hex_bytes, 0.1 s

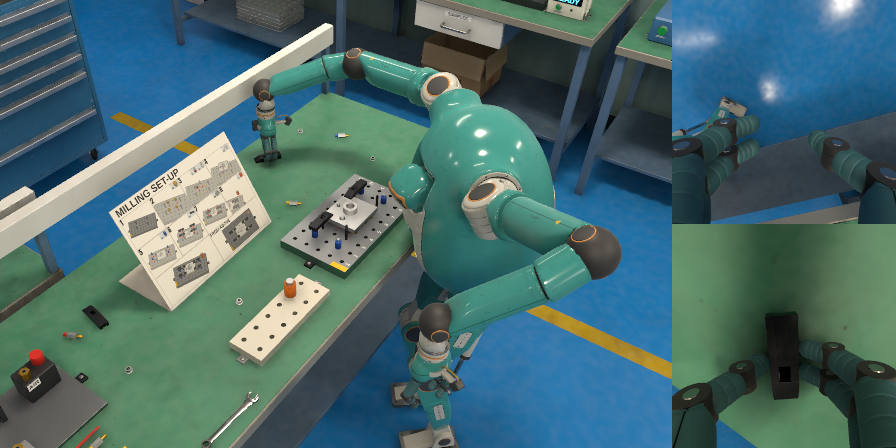R -209 1294 1814, 0 100 -4, 34 -4 -94, 24, tips 0 -21 145, 12 21 146, -12 20 147. L 199 1189 813, 0 100 0, -82 0 -57, 41, tips 0 30 145, 12 -29 147, -12 -29 146. Base. Camera 1311, 1 66 75, 100 -1 0

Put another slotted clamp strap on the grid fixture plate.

800800800800800800F6D8008B27C88007BD7DF80076C7DA800800800800800800AC6800800800800800800800800800800800800
